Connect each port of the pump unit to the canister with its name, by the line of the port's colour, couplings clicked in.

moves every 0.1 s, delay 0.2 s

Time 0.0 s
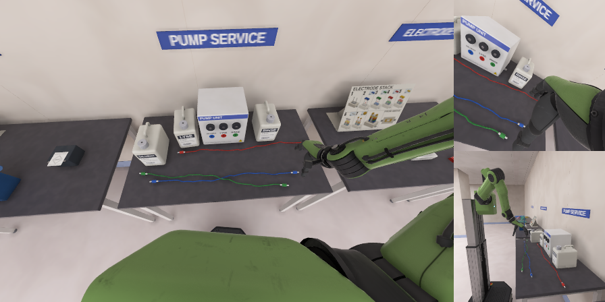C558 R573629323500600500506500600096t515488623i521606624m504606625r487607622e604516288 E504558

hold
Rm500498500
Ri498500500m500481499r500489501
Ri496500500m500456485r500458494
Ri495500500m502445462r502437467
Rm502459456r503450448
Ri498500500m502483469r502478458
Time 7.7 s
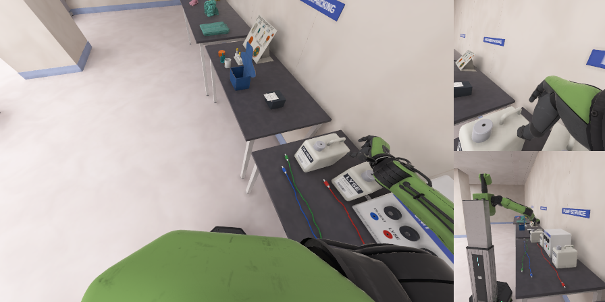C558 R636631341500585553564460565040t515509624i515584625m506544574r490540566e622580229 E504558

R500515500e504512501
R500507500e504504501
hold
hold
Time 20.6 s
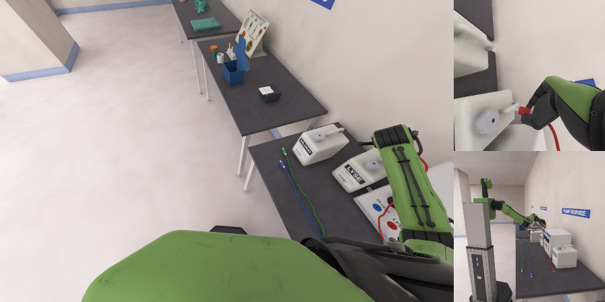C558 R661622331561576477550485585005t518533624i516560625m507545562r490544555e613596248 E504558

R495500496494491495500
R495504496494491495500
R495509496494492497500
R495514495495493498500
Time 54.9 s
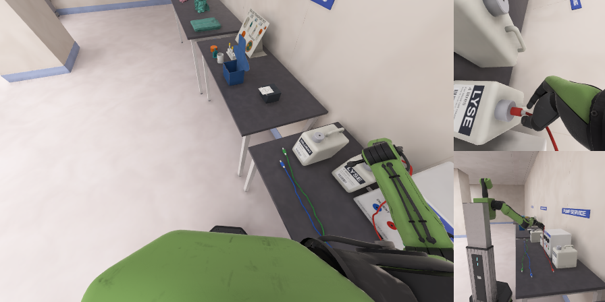C558 R658633329572567482527497596006t515532624i515563625m507543574r490540566e612598241 E504558

Ri500496500
Rt500503499i500497499
Rt501515495i502487495m500500498r500501498
Rt500504499i500497499m499500500r500501500
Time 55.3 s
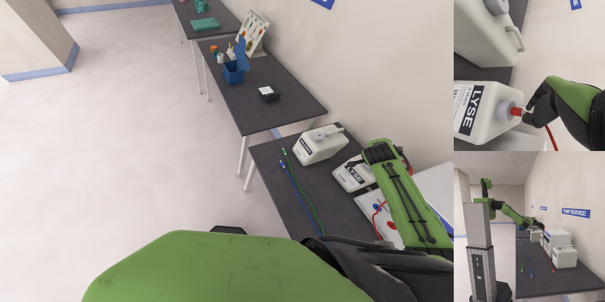C558 R658633329572567482527497596000t515535624i516558625m507543574r490540566e612598241 E504558

Rt501509497i501493498m500500498r500500499
Rt500504499i500497500m500500498r500500498
Rm500500497r500500497
Rt500505498i500497499m500500497r500500497
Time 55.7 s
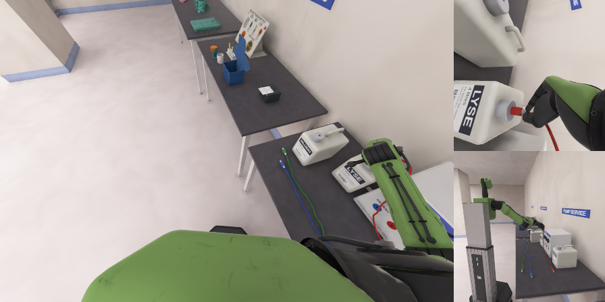C558 R658633329572567482527497596000t515537624i516556624m506543572r490540564e612598241 E504558

Rt500506498i500496499m500500497r500501497
Rt500504499i500499500
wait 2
Rt500502499i500501500r500500501
R500501499m500500501r500499502
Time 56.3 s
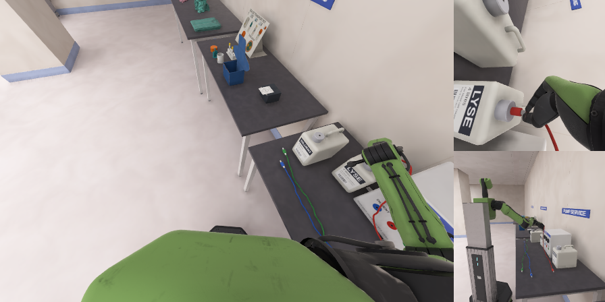C558 R658633329572567482527497596000t515536624i516555625m506543568r490542560e612598241 E504558

Rt500502500m500500502
R500502499t500504499i500498499
R500504499t500505499m500501500
R500505499500500501500m500500498r500501499
R500507500t501506499i501495499r500501498
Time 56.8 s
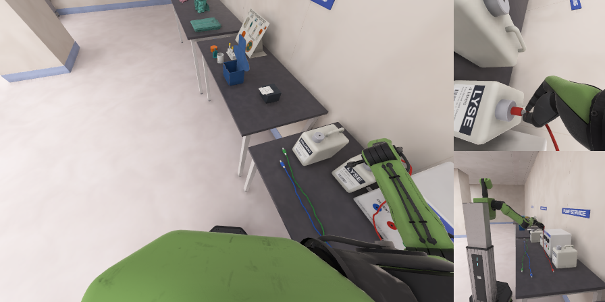C558 R658633329572567482526497596000t515538624i516556624m506544570r490541562e612598240 E504558

R501508500m500500497r500501497
R501508500500500501500t502507498i501493498m500500497
Rt502506498i501494498r500501498
Rt503505499i501495499m500500498
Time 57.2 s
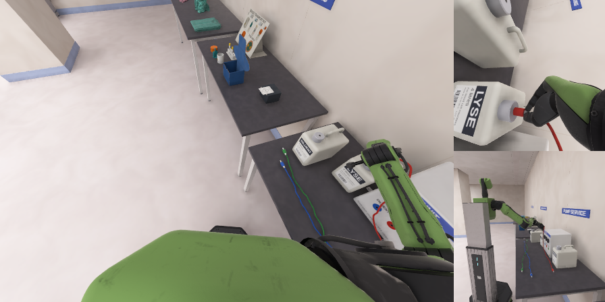C558 R658635329572568482526497596000t513538624i516556625m506544567r490542560e612599241 E504558

R502505499t503503499i501497499
Rt502502500i500498500m500500501r500499501
Rt502503499m500500503r500499502
R502504500t503506498i501494498m500500502
Rt502507498
R502502500m500500499r500500499
